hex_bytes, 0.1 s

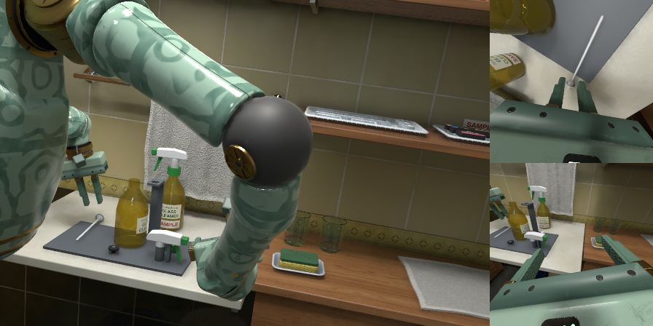R 17 359 853, 1 17 99, 95 -30 4, 110. L -347 441 1196, 27 96 9, -96 28 -7, 24. Base. Camera 1369, 3 24 97, 99 -13 0

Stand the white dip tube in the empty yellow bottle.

82D7FB82D86A85E6DC00077D7F483F77D7C1882C89800800800
